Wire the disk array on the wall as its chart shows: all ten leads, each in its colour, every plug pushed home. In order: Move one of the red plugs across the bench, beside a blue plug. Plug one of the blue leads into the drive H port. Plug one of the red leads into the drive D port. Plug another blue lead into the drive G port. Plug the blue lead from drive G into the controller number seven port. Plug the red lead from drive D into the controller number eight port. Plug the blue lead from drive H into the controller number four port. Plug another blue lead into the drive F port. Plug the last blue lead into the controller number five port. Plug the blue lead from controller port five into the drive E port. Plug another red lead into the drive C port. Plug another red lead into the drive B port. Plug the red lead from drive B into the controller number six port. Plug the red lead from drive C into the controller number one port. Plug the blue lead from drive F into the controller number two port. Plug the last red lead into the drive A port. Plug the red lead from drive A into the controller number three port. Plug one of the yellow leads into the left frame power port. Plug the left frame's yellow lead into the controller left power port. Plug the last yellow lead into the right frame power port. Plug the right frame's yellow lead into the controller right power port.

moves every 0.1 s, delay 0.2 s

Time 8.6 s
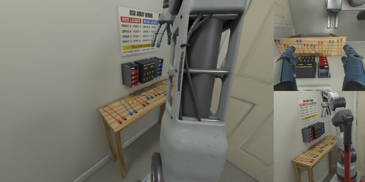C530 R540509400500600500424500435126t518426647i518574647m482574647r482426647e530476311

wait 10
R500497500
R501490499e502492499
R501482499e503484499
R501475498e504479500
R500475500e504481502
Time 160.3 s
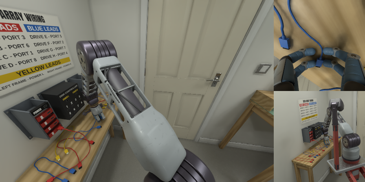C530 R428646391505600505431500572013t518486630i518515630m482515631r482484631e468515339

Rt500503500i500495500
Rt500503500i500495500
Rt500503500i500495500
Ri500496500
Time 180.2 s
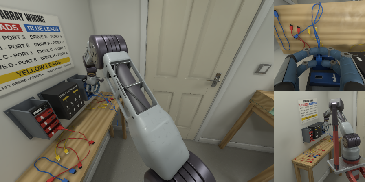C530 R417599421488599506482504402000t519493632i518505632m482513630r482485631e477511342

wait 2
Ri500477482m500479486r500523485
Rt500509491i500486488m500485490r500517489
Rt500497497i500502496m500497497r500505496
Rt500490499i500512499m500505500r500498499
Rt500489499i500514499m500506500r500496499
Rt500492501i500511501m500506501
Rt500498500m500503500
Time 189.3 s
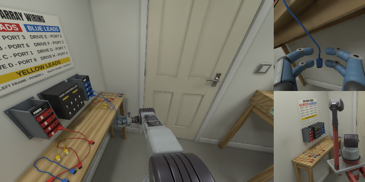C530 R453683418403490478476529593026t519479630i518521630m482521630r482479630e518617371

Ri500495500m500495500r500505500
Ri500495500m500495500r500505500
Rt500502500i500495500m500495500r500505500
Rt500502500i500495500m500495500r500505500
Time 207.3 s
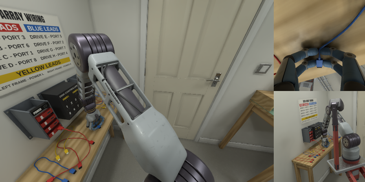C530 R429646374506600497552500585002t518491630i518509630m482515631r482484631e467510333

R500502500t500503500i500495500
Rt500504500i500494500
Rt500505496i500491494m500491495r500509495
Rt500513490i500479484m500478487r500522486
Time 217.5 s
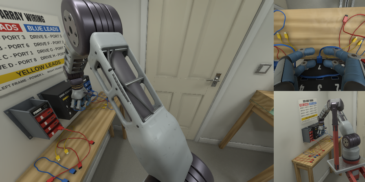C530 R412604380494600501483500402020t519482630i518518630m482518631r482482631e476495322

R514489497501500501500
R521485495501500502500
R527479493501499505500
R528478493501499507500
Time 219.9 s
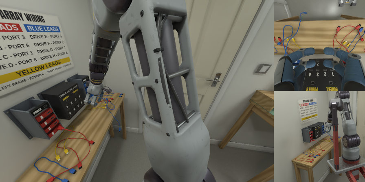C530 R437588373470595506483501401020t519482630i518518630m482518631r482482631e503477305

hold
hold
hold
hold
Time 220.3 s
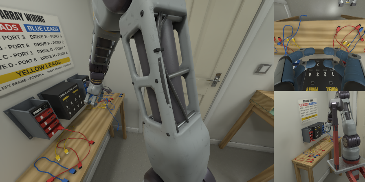C530 R437588373470595506483501401020t519482630i518518630m482518631r482482631e503477305

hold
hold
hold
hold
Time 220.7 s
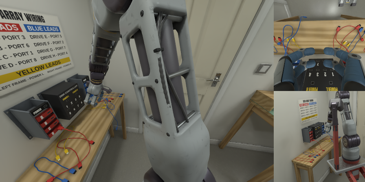C530 R437588373470595506483501401020t519482630i518518630m482518631r482482631e503477305

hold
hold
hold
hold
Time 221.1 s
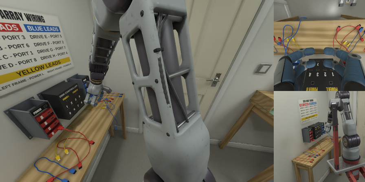C530 R437588373470595506483501401020t519482630i518518630m482518631r482482631e503477305

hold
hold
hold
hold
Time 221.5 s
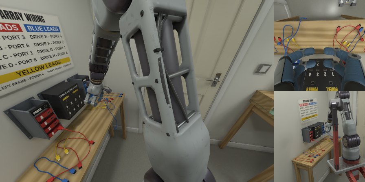C530 R437588373470595506483501401020t519482630i518518630m482518631r482482631e503477305

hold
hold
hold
R503501500499504499500t500499500i500501500m500502500r500499500
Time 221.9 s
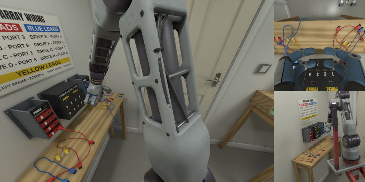C530 R437588373470595506483501401020t519482630i518518630m482518631r482482631e503477305

R507502500499509496500
R514505500498517492500t500499500
R521507500496524489500
R526510500493531487500
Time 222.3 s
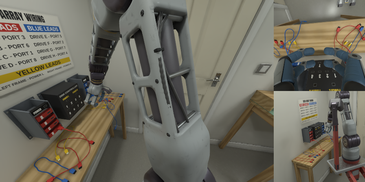C530 R440589373476597508471500404022t519481631i518519630m482519631r482481631e502477305

R529511501491536486500
R530512502489538486500
R529512503487539487500
R526515505484538489500
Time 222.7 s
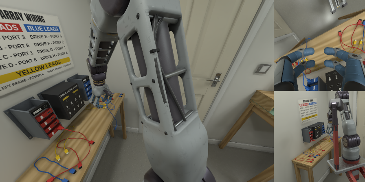C530 R452594373497600502430499429022t519481631i518519630m482520631r482481631e500478308

R524519507483538490500
R520524509481537492500
R516527511479537495500
R514531514478536499500
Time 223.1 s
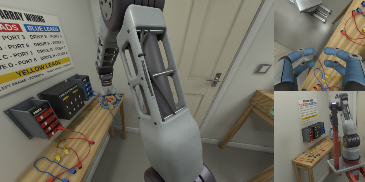C530 R462601375505597476403500476022t519481631i518519630m482520631r482481631e498485323

R513533514478536501500
R513534515479536504500
R514535516479536506500
R516534516480536509500
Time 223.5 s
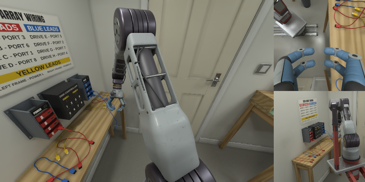C530 R467614379485585449404500528022t519481631i518519630m482520631r482481631e501499343

R516536516482535512500
R515537516484534514500
R513542515485531515500
R510546514486527515500
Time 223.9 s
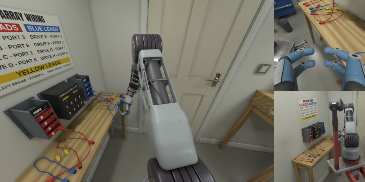C530 R473628386446564446430500571022t519481631i518519630m482520631r482481631e514515360

R507551513488523515500
R505555513489521516500
R504556512490520516500
R503557512491519517500
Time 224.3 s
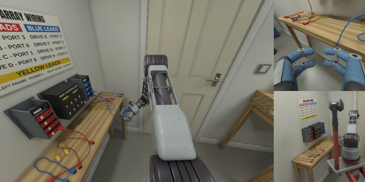C530 R475648392418540460458504591022t519481631i518519630m482520631r482481631e526539374

R501557511492519517500
R498558511493518516500
R494556510494516514500
R489551510495512511500
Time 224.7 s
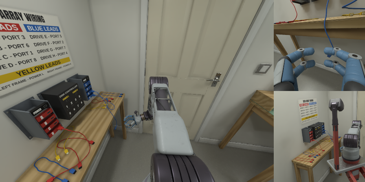C530 R475671398403515480482508598022t519481631i518519630m482520631r482481631e534572380

R486542508496509509500
R487530506497506506500
R490518503498503503500
R494508502
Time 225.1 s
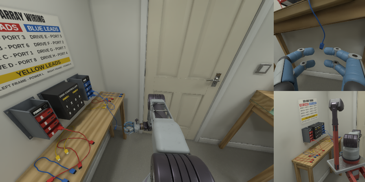C530 R471689402400500494494514599022t519481631i518519630m482520631r482481631e532597378

hold
hold
hold
hold
hold
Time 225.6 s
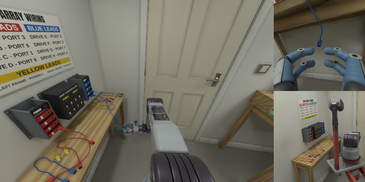C530 R470690402400500494494514599022t519481631i518519630m482520631r482481631e530600377

hold
R497498499498502502500
R493496498495505504500
R488493497492510508500
R483491496490513512500
R480490497489514514500
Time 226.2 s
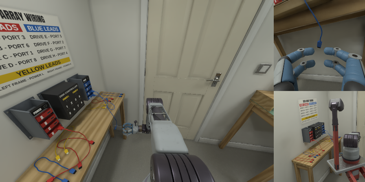C530 R468689402400496499498518598022t519481631i518519630m482520631r482481631e529600377

R480490499490514513500
R482491502493512511500
R483493503496509509500
R486495503498505505500
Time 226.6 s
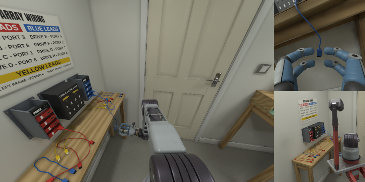C530 R460684402404479520512533594022t519481631i518519630m482520631r482481631e519604376

R488496502499502502500
R492497502
R494499502
hold
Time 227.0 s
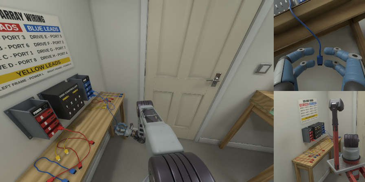C530 R454682403407474526516537592022t519481631i518519630m482520631r482481631e513604375

hold
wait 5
Rt500504500i500497500m500496500r500504500
Rt500505500i500495500m500495500r500505500
Rt500505500m500495500r500505500
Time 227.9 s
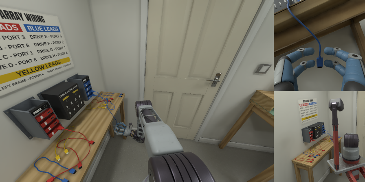C530 R453682403407474526516537592021t519482631i518519630m482519631r482482631e513604375

Rt500503500i500495500m500495500r500505500
Rt500503500i500496500m500500499r500500499
Rt500500499i500497499m500496498r500504498
Rt500506495i500488492m500485491r500515491
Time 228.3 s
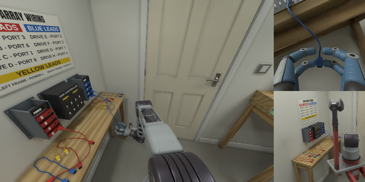C530 R453682403407474526516536592011t519487631i518513631m482515631r482485632e513604375

Rt500513490i500478483m500474482r500526482
Rt500516488i500476480m500471477r500530476
Rt500510493i500484489m500473480r500527480
R502499499501500499500t500506497i500489493m500477485r500522485
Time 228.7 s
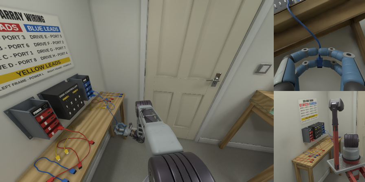C530 R453682403407474526516536592000t519493626i518504625m482514630r482486630e513604375

R506497498502499497500t500501500i500495497m500483490r500517490
R513492497505497493500t500495505i500508505m500497501r500502501
R521487494509494488500i500509505m500496501r500503501
R525480492511493483500i500508504r500503500
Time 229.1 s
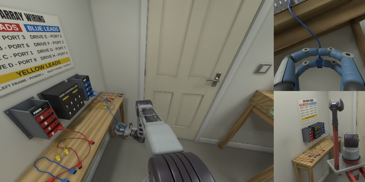C530 R455681403406476525516534593000t519492626i518504626m482514630r482487630e516600377

R525473490510493478500i500503502m500495499
R520466488508493474500m500494498r500505498
R514459487506493472500m500494497r500506497
R509456487504493471500t500501500i500499500m500493497
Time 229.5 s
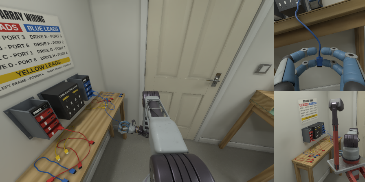C530 R464673399401499515515517597008t519488631i518512631m482514633r482485632e527575380

R506454487503494471500m500493497r500507497
R504455486502496470500m500493496r500508496
R501456485502498469500m500492496
R497460486500501469500m500492495r500509495
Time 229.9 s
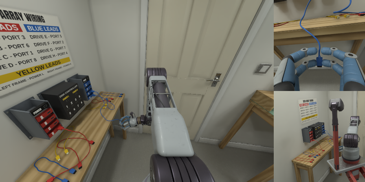C530 R468656393408537509512506599007t519489631i518512631m482514632r482485632e525534372

R491464486498504468500m500492495
R487469486496507469500m500491495r500510495
R484473487495509471500r500510495
R485479491495509475500r500511494
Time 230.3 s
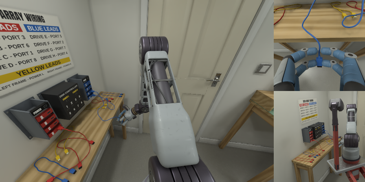C530 R467642388432573510516501599007t519489631i518511631m482514632r482486632e512503350

R487484493496507480500m500490495
R490488495496506485500
R491489496496505487500m500489494r500512494
R492490496496505488500r500512493
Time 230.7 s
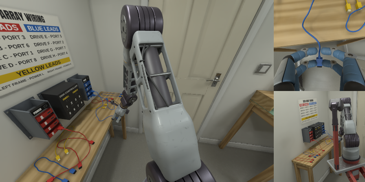C530 R462634384460591511528501596007t519489631i518511631m482514632r482486632e502492335

R492492496496508488500r500513493
R491493496496511489500m500488494
R489495497496517490500m500488493r500513493
R487496498496523491500m500487493r500514493
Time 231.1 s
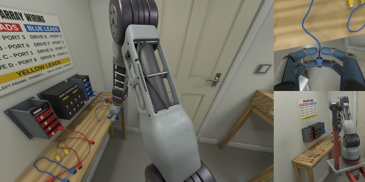C530 R459630382477597508537501593007t519489631i518511631m482514631r482486631e496490330

R485499499495530493500
R484500498495534494500m500487492r500514492
R484501498495537496500m500486492r500515492
R484501498495538496500
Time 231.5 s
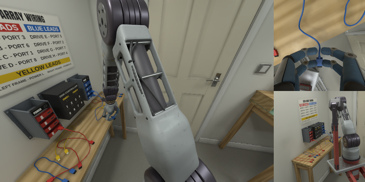C530 R454629381491599507567501575007t519489631i518511631m482514631r482486631e490492328

R484503499495538497500
R483504500496538498500m500485491r500516491
R483505501498537500500
R483507502499537500500
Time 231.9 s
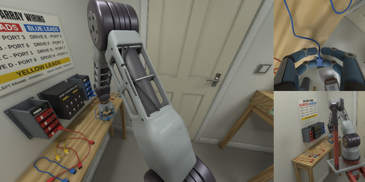C530 R448630381499600503595500530007t519489631i518511631m482514631r482486631e484496330

R483508502499536500500m500484491r500517491
R482511502500534500500m500484490r500517490
R483513502501529500500m500483490
R483516503501524500500r500518490
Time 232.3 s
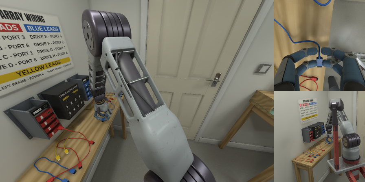C530 R440633381500600501598500479007t519489631i518511631m482514631r482486631e479500332

R485518503500518500500
R487519503500513500500m500482489
R490517502500509500500r500518489
R493513501501506500500r500519489
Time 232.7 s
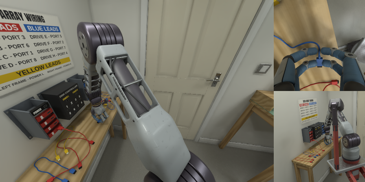C530 R434640382501600501586499449007t519489631i518511631m482514631r482486631e473506335

R496509500m500481488
R498506499
Rr500520488
hold
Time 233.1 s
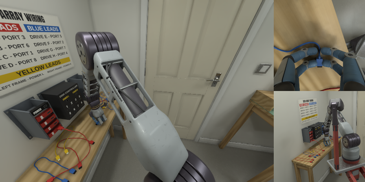C530 R431645383502600502582500443007t519489631i518511631m482514631r482486631e470510336

Rm500480487
hold
Rm500479487r500521488
Rm500479486r500521487
hold
Rm500478486r500522487
hold
R499498499m500478485r500522486
R496495496
R490493491500499500500m500477485
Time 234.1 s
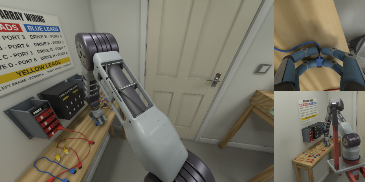C530 R431645383501600502582500443007t519489631i518511631m482514631r482486631e470509336

R485493486499497500500m500477484r500523485
R481496483499495501500
R479500483499495501500m500476484
R483504486500496500500
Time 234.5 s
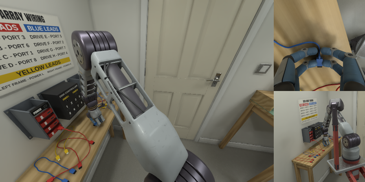C530 R427642379501600502584500446007t519489631i518511631m482514631r482486631e468508332

R488507491m500476483r500524484
R493507495
R496505497m500475483
R498502498m500475482r500525483
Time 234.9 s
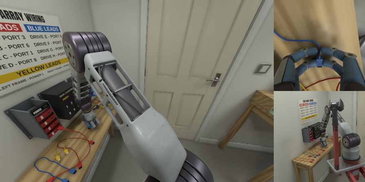C530 R420644374501600502586500450007t519489631i518511631m482514631r482486631e464510330

hold
hold
Rt500499500i500501500r500524483
Rt500495500i500505500m500479483r500520484
Rt500494500i500506500m500481483r500518485
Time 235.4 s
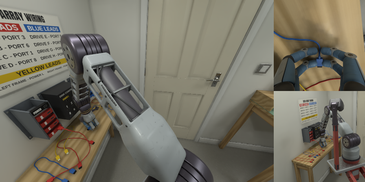C530 R419645373501600502586500450007t519489631i518511631m482514631r482486631e464510330

Ri500505500m500482484r500517485
Rm500483485r500517486
Rm500483486r500516488
Rm500484487
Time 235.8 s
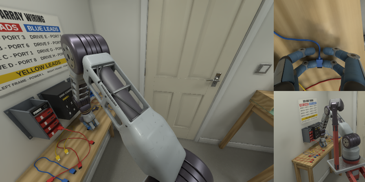C530 R419645373501600502586500450018t519483631i518517631m482514629r482486628e464510330

Rm500484488r500515490
Rm500485490
R501496500499499501500r500514491
R501491498m500486491r500513492
R501484493498497501500m500486492r500513493
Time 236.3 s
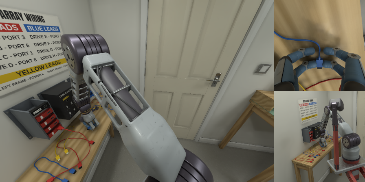C530 R420645373501600502586500450019t519482631i518518631m482514628r482486628e464510330

R501479488496495502500m500487493r500512494
R502480488496495502500m500488493r500511494
R502486490496496502500m500488494r500511495
R501494494m500489495r500510496
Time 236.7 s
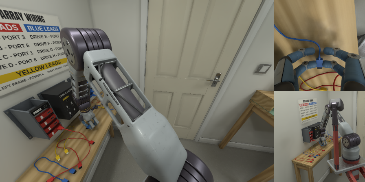C530 R420638370498600498589500454019t519482631i518518631m482514628r482486628e468505327

R501498498r500509496
Rm500490495r500509496
Rm500491496r500508497
Rm500492496r500507497
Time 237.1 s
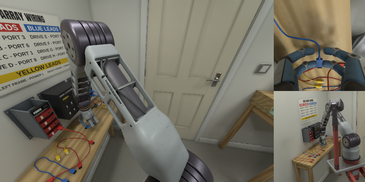C530 R420636367497600495590500456019t519482631i518518631m482514629r482486629e469503327

Rr500507498
Rm500493497r500506498
Rm500494497
Rm500495498r500505498
Rr500504499
R501503501501501499500m500496499
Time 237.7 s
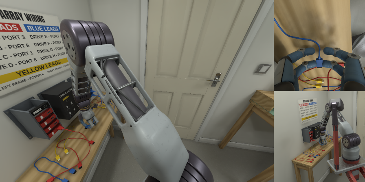C530 R420636367497600495590500456019t519482631i518518631m482514629r482485629e469503327

R502506502501503499500m500497499r500503499
R503512504502506499500m500498499
R504518505503509498500r500502499
R504519505503508498500m500499499
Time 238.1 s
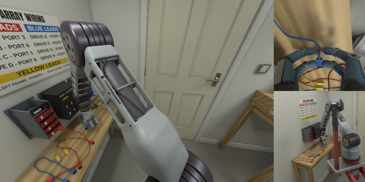C530 R421638368498600497588500453019t519482631i518518631m482514629r482485630e468505327

R503516504502506499500r500501499
R502511503m500500499
R500507502m500501500r500500499
R500502501501501500500
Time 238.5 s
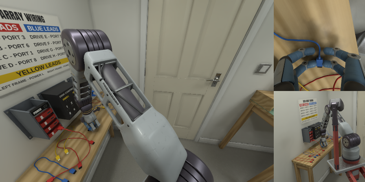C530 R423645370500600499583500445019t519482631i518518631m482515629r482485630e466508330

R500501500m500501501r500499500
R500500499500500500500
Rm500501501r500498501
hold
